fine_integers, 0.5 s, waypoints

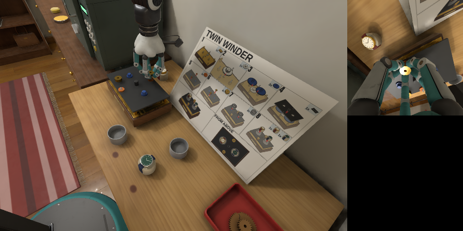R 587 284 109, 0 0 -100, -97 -24 0, 20, tips 0 -17 146, 16 -5 147, 11 15 146, -11 15 147, -17 -6 146. Camera 396 -240 505, 33 57 -76, 89 -45 5
58660,28406,10941,-24764,19288,-13,2006,0,-1663,14571,1642,-519,14665,1085,1538,14633,-1086,1514,14663,-1717,-556,14642

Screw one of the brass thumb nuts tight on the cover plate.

58737,28426,10225,-24768,19292,-15,538,0,-996,14185,432,-217,14055,127,544,13950,-189,414,13961,-591,-31,14027
